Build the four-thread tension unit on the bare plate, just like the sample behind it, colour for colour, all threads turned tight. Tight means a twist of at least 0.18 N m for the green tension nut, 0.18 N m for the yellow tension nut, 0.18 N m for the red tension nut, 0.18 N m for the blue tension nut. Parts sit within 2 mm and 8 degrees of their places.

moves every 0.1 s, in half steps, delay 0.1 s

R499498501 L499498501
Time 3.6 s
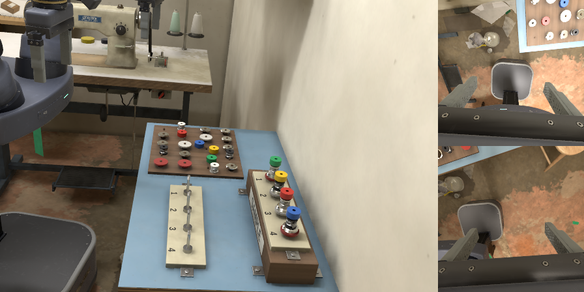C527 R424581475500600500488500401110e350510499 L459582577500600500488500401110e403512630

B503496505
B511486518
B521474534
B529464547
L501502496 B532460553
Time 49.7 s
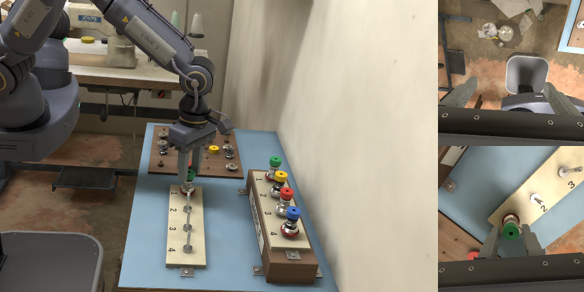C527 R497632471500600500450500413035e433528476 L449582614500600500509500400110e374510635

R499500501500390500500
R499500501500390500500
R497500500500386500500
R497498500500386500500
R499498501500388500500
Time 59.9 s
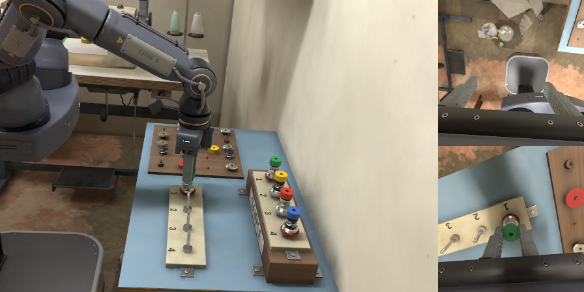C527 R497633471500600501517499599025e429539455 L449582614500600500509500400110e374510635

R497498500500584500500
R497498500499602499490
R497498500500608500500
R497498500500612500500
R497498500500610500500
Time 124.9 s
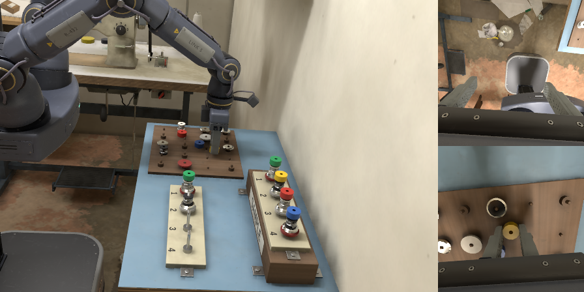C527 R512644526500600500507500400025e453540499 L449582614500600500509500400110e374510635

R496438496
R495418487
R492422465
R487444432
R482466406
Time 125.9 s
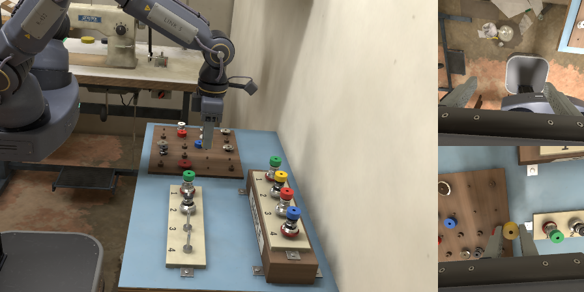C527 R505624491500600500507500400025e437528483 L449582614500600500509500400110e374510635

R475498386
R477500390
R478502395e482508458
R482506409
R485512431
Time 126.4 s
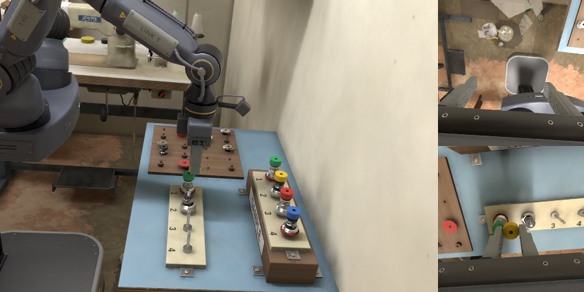C527 R500624462500600500507500400025e431529471 L449582614500600500509500400110e374510635

R492520462
R495518485
R497510494
hold
hold
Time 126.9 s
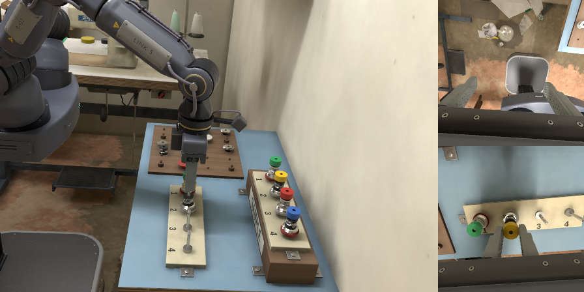C527 R498628454500600500507500400025e431531467 L449582614500600500509500400110e374510635

hold
R497498503
R497502503
R497506503
R497510500
R497510500
R497510500
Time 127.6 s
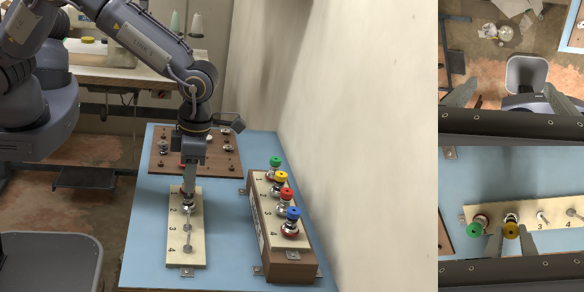C527 R498630455500600500507500400025e431531467 L449582614500600500509500400110e374510635

R499508501
R499504501
hold
hold
hold
R497498500501502499500
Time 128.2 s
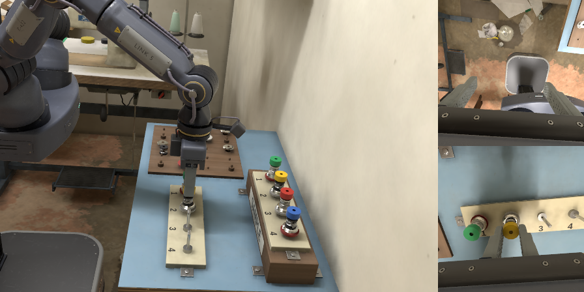C527 R498632455500600500507500400025e432532467 L449582614500600500509500400110e374510635

R499498501501508499500
R499498501500516500500
R499498501500536500500
R499498501500560500500
R499498501500580500500
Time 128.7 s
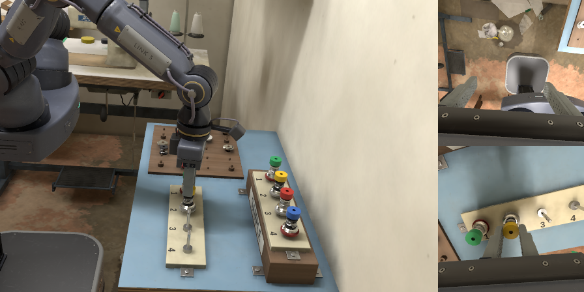C527 R498632455500600500487500401025e432532468 L449582614500600500509500400110e374510635

R499498501500594500500
R499498501500602500500
R499498501500600500500
R499498501500600500500
R500498500500600500500
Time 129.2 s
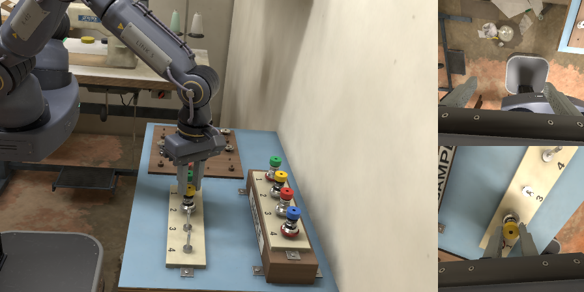C527 R498632455500600500415500447025e435530473 L449582614500600500509500400110e374510635

R500498500500602500500
R499498499499602499500
R499498499499604499500
R499498499500600500500
R499498499500602500500
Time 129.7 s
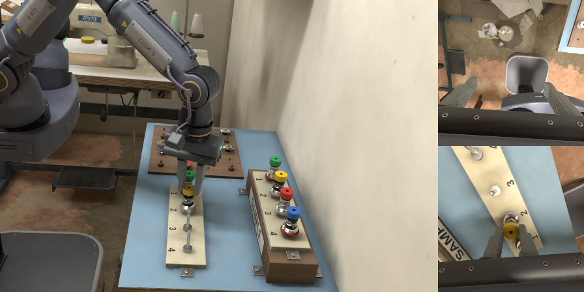C527 R498632455500600500407500538025e438530480 L449582614500600500509500400110e374510635

R499498499499600499500e509500520
R499498499499602499500
R499498499500598500500
R499498499499580499500
R497498500497562500500
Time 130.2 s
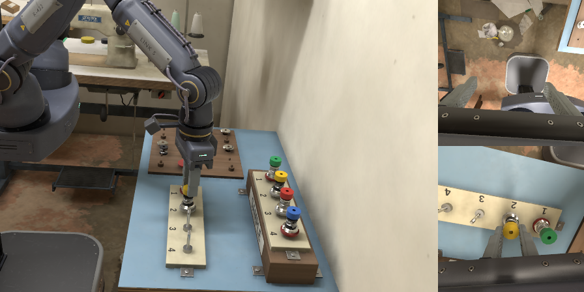C527 R499632455500600500472500596025e441530486 L449582614500600500509500400110e374510635

R497498500499534501500
R497498500500512500500
hold
hold
R497498500499498499511
R497498500499494499500
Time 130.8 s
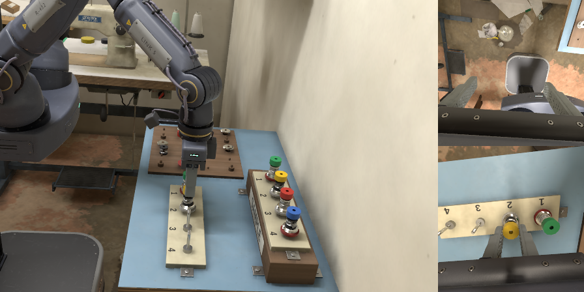C527 R499632455500600500494500600025e442530488 L449582614500600500509500400110e374510635

R497498500500476500500
R497498500500452500500
R500498500500424500500
R499500501500400500500
R497500500500388500500
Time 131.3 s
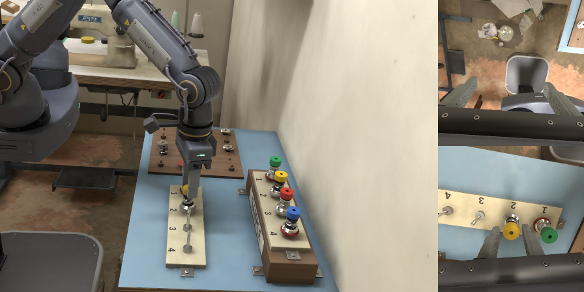C527 R498632455500600500461500592036e441530486 L449582614500600500509500400110e374510635

R497498500500388500500
R499498501500388500500
R499500501500388500500
R497500500500388500500
R497498500500386500500
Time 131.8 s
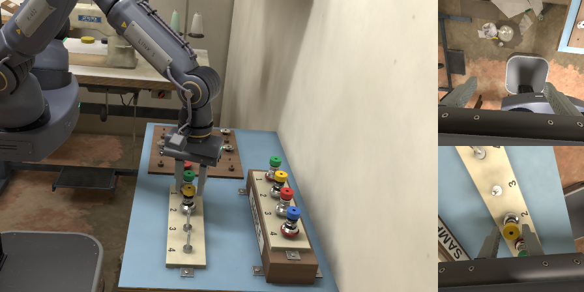C527 R498632455500600500403500525036e437530478 L449582614500600500509500400110e374510635

R499498501500390500500
R499500501500390500500
R497500500500388500500
R497498500500390500500
R497498500500388500500
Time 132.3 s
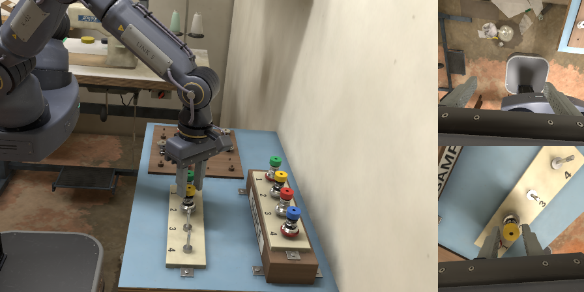C527 R498632455500600500437500422036e435531472 L449582614500600500509500400110e374510635

R499498501500388500500
R499500501500388500500
R497500500500390500500
R497500500500388500500e489512471
R497498500500390500500
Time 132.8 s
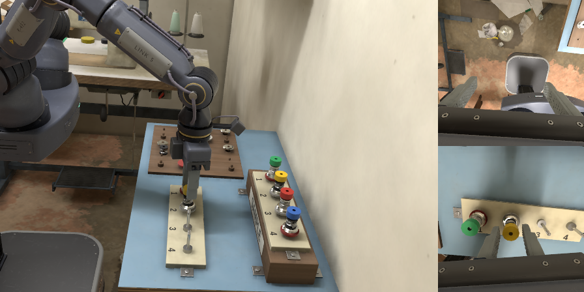C527 R498633455500600500536500407036e432533466 L449582614500600500509500400110e374510635

R497498500500386500500
R499498501500388500500
R499500501500388500500
R499500501500388500500
R497500500500390500500
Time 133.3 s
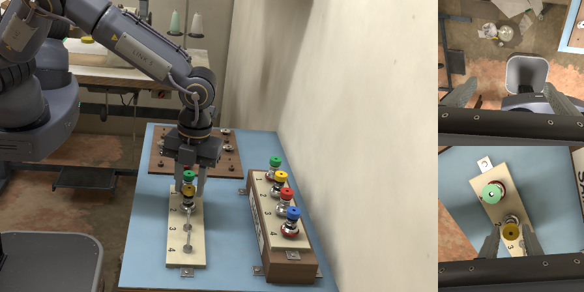C527 R498633455500600500599500483036e430536459 L449582614500600500509500400110e374510635

R499498501500388500500
R499498501500390500500
R497500500500392500500
R497500500500410500500
R499498501500436500500
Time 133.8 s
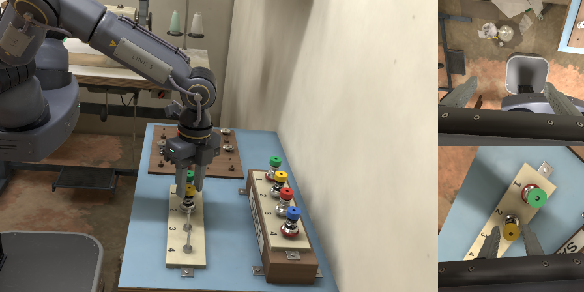C527 R498633455500600500573500568036e428539454 L449582614500600500509500400110e374510635

R499498501500466500500
hold
hold
hold
R499498501500500500484
R499498501500502500500
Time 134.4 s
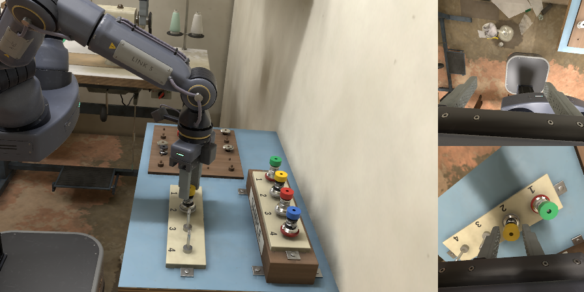C527 R498633454500600500541500591036e428540453 L449582614500600500509500400110e374510635

R497498500500506500500
R497498500499516499500
R497498500499538499500
R497498500500560500500
R497498500500582500500
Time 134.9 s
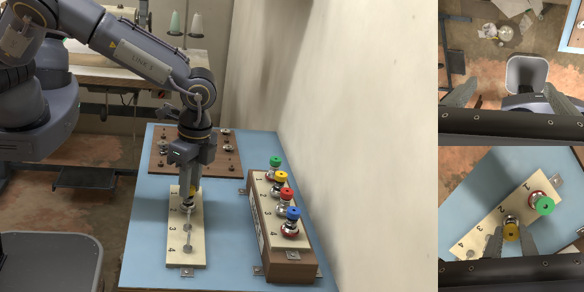C527 R498633455500600500558500581026e428539454 L449582614500600500509500400110e374510635

R497498500500598500500e505492513
R497498500500606500490
R497498500499606499500
R497498500499606499500
R497498500500608500500
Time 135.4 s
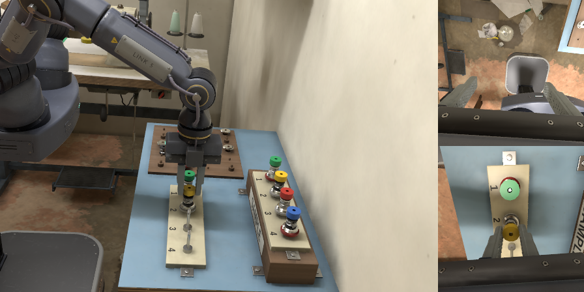C527 R498633455500600500600500503025e429537458 L449582614500600500509500400110e374510635

R497498500500606500500
R497498500499608499500
R497498500499610499500
R497498500500608500500
R497498500500606500500
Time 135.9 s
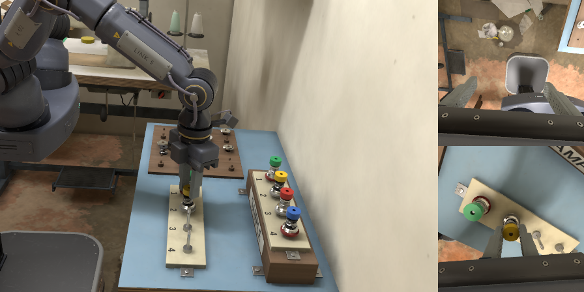C527 R498633455500600500557500418025e431534463 L449582614500600500509500400110e374510635

R497498500499606499500
R497498500499606499500
R497498500500608500500
R497498500500608500500e509496517
R497498500499606501500
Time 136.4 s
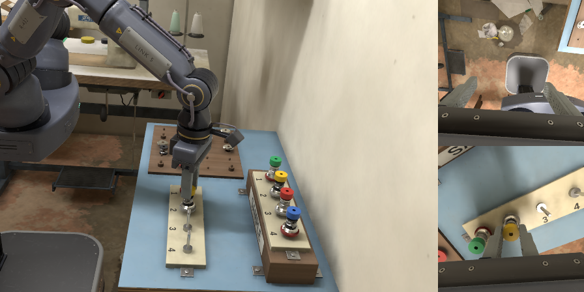C527 R498633455500600500463500407025e434532469 L449582614500600500509500400110e374510635

R497498500500608500500
R497498500500608500500
R497498500499606501500
R497498500500608500500
R497498500500608500500
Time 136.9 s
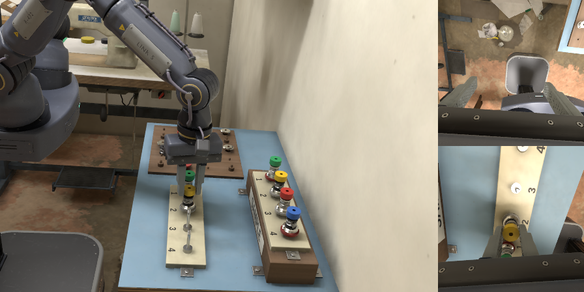C527 R498633455500600500402500480025e436530475 L449582614500600500509500400110e374510635

R497498500500608500500
R497498500500608500500
R497498500500606500500
R497498500500608500500
R497498500500606500500
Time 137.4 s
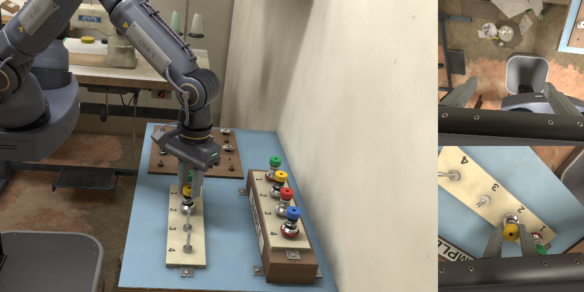C527 R498633455500600500424500564025e439530482 L449582614500600500509500400110e374510635

R497498500500606500500e511504524
R497498500500602500500
R497498500500586500500
R497498500500562500500
R497498500500532500500
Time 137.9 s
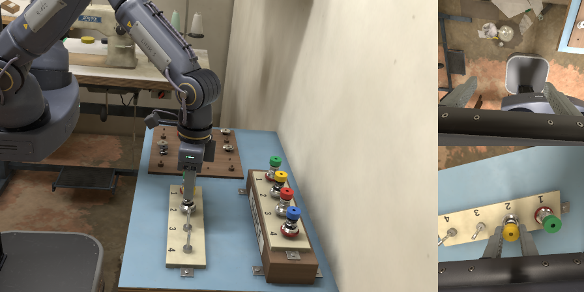C527 R498633455500600500511500599025e443531489 L449582614500600500509500400110e374510635

R497498500500510500500
hold
R497498500500500500500
R497498500500500500510
hold
R497498500500494500500
R497498500500476500500
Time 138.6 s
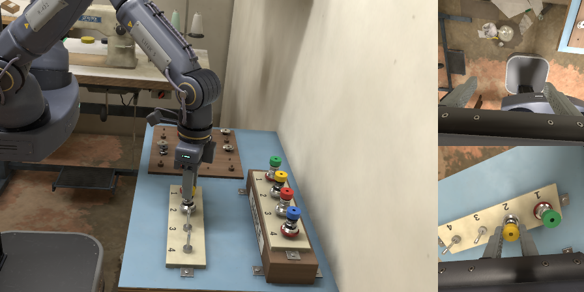C527 R498633455500600500520500598025e443531490 L449582614500600500509500400110e374510635

R497498500500452500500
R499498501500424500500
R499498501500402500500
R499498501500390500500
R499498501500390500500
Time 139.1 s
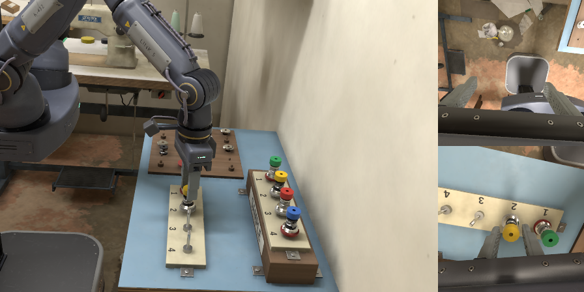C527 R498633455500600500466500594035e441530486 L449582614500600500509500400110e374510635

R499498501500388500500
R499498499500390500500
R497498500500386500500
R497498500500390500500
R499498501500390500500
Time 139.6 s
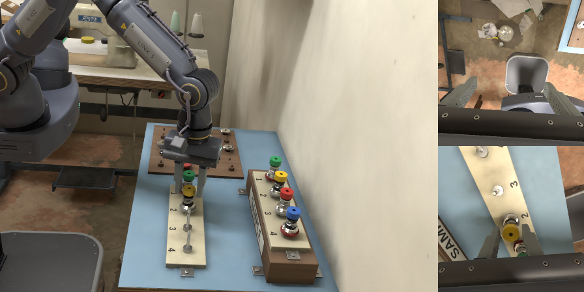C527 R498633455500600500401500510035e438530479 L449582614500600500509500400110e374510635

R499498501500388500500
R497498500500390500500
R497498500500390500500
R499498501500390500500
R499498501500390500500
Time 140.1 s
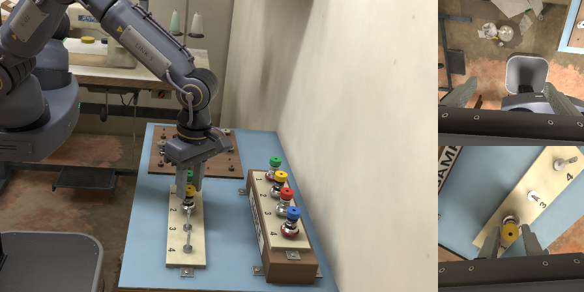C527 R498633455500600500441500420035e435531472 L449582614500600500509500400110e374510635

R497498500500390500500
R497498500500388500500
R499498501500390500500e492512473
R499500501500390500500
R499500499499390499500
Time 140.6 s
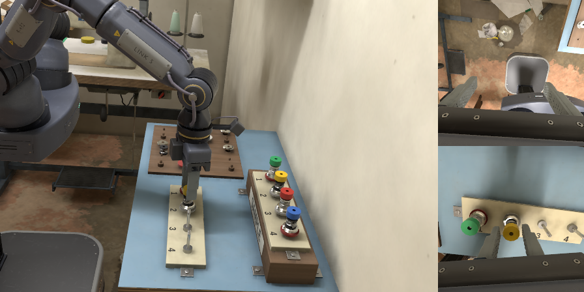C527 R498633455500600500538500407035e432533465 L449582614500600500509500400110e374510635

R497498500499390499500
R497498500500388500500
R499498501499388501500
R499498501500390500500
R499498501500390500500
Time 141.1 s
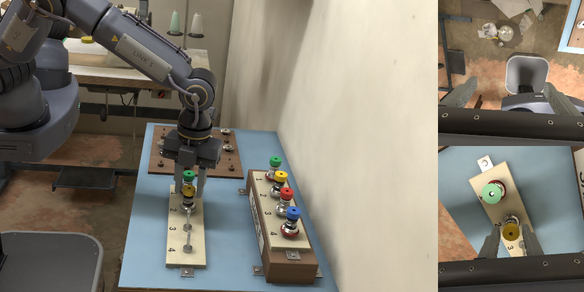C527 R498633455500600500599500484035e430536460 L449582614500600500509500400110e374510635

R497498500500390500500
R499498501500388500500
R499500501500390500500
R499500501500392500500e492518476
R497498500500412500500
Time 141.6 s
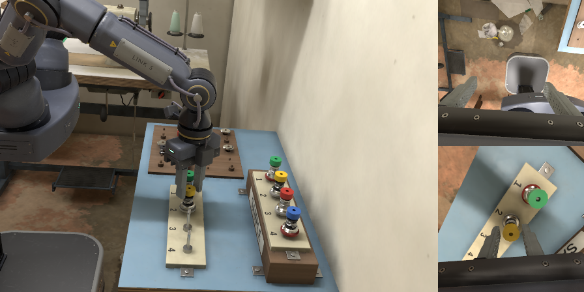C527 R498633455500600500565500576035e428539455 L449582614500600500509500400110e374510635

R497498500500438500500
R499498501500466500500
hold
hold
hold
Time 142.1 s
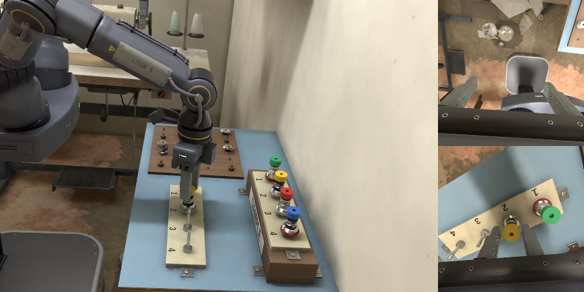C527 R498633454500600500531500595035e427541452 L449582614500600500509500400110e374510635

R499498501501500499484
R499498501500502500500
R497498500500508500500
R499498501500516500500
R497498500499536499500
R497498500499560499500
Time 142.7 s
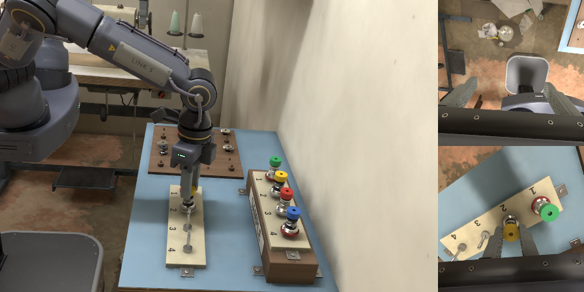C527 R498633455500600500539500592025e427541452 L449582614500600500509500400110e374510635

R497498500500584500500
R497498500500600500490
R497498500500608500500
R497498500500608500500
R497498500500610500500
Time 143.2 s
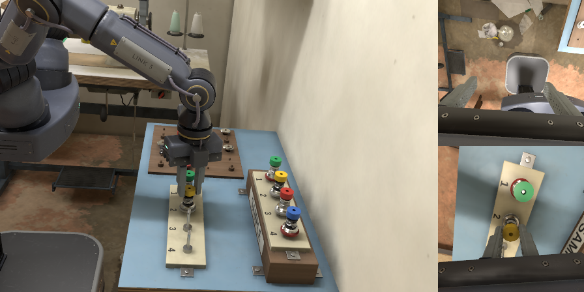C527 R498633455500600500595500531025e429538456 L449582614500600500509500400110e374510635

R497498500500610500500
R497498500500612500500
R497498500500610500500
R497498500500610500500
R497498500500608500500e506492514
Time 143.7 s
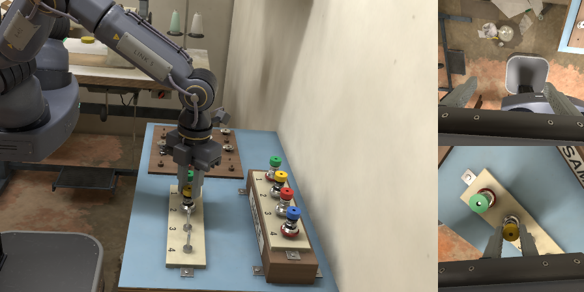C527 R498633455500600500576500435025e431535462 L449582614500600500509500400110e374510635

R497498500499610499500
R497498500499610499500
R497498500499612499500
R497498500499610499500
R497498500500608500500
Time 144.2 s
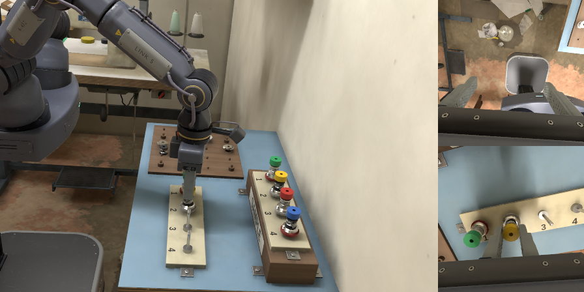C527 R498633455500600500495500400025e433533467 L449582614500600500509500400110e374510635

R497498500500608500500
R497498500500608500500
R497498500500612500500
R497498500500608500500
R497498500500610500500
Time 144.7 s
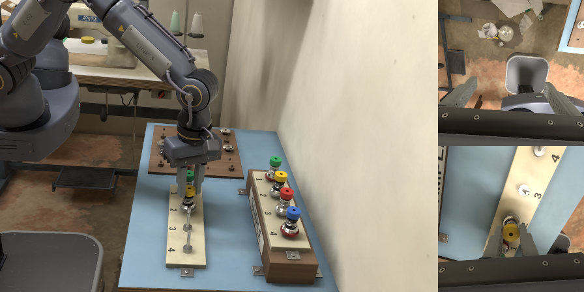C527 R498633455500600500408500461025e436531474 L449582614500600500509500400110e374510635

R497498500500610500500
R497498500500610500500
R497498500500610500500e512502522
R497498500500608500500
R497498500500608500500
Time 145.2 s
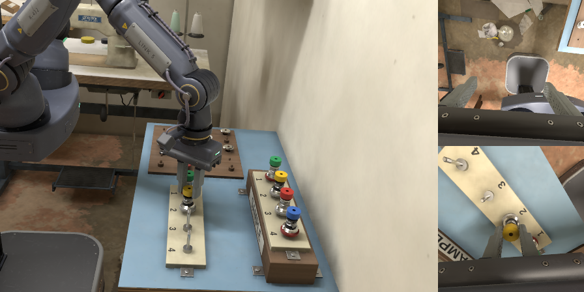C527 R498633455500600500413500550025e439530481 L449582614500600500509500400110e374510635

R497498500500608500500
R497498500500608500500
R497498500500604500500
R497498500500588500500
R497498500500564500500
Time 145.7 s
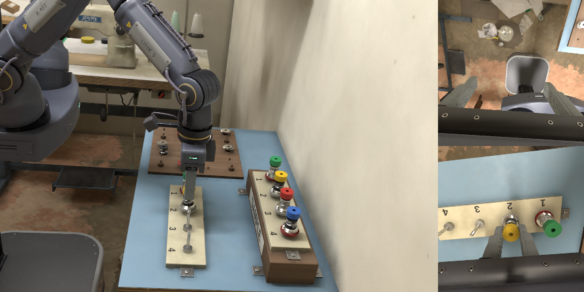C527 R498634455500600500502500600025e442531488 L449582614500600500509500400110e374510635

R497498500500534500500
R497498500500510500500
hold
hold
R497498500500498500510
R497498500500494500500
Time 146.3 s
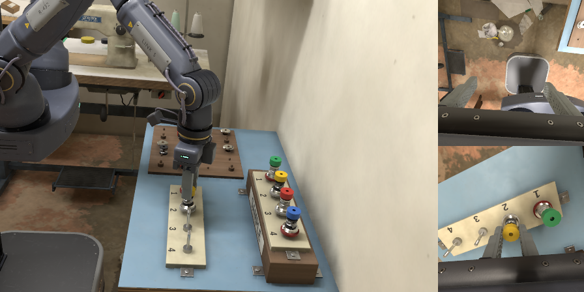C527 R498634455500600500524500597025e444531491 L449582614500600500509500400110e374510635

R497498500500476500500
R499498501500452500500
R499498501500424500500
R499498501500402500500
R497498500500392500500
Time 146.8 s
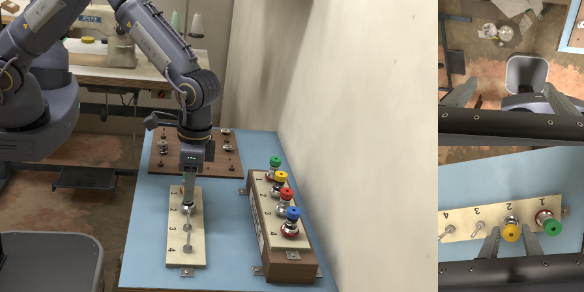C527 R498634455500600500489500599035e442531488 L449582614500600500509500400110e374510635

R497498500500386500500
R499498501500386500500
R499498501500386500500
R499498499500388500500
R497498500500388500500e486504465
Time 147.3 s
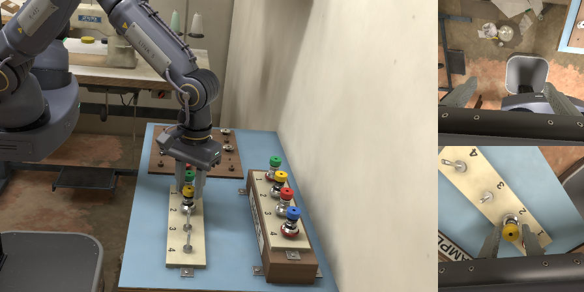C527 R498633455500600500410500543035e439530481 L449582614500600500509500400110e374510635

R499498501500388500500
R497498500500388500500
R497498500500388500500
R499498501500388500500
R499498501500388500500
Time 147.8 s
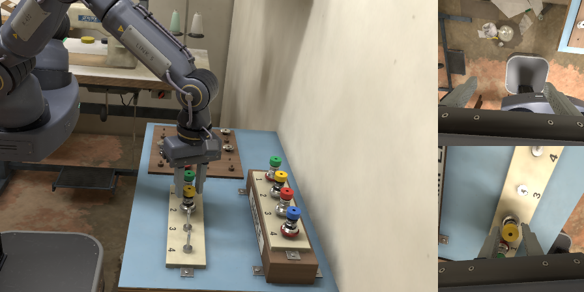C527 R498633455500600500417500444035e435531473 L449582614500600500509500400110e374510635

R499498499500386500500
R497498500500388500500
R499498501500388500500
R499498501500390500500
R499500501500388500500
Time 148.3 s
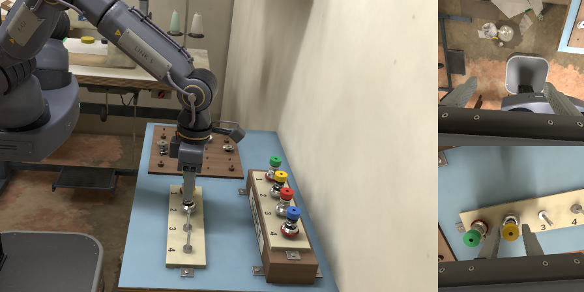C527 R498633455500600500506500400035e433533466 L449582614500600500509500400110e374510635

R497500500500388500500
R497498500500386500500
R497498500500388500500
R499498501499388499500
R499498501499388499500
